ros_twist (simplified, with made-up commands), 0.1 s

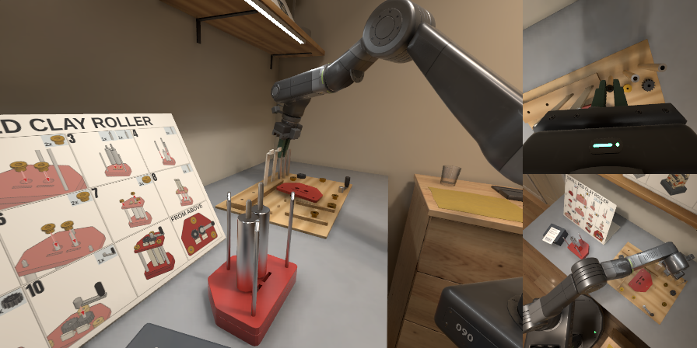R 306 -715 116, 14 -22 -97, -83 -56 1, 12. Base. Camera 561 150 291, -20 -94 -28, -98 19 4

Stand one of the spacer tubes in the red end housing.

twist: {linear: {x: 0.000, y: 0.000, z: 0.080}, angular: {x: 0.00, y: 0.00, z: 0.00}}
gripper: {position: 0.000}
cmd_vel: {linear: {x: 0.000, y: 0.000}, angular: {z: 0.00}}
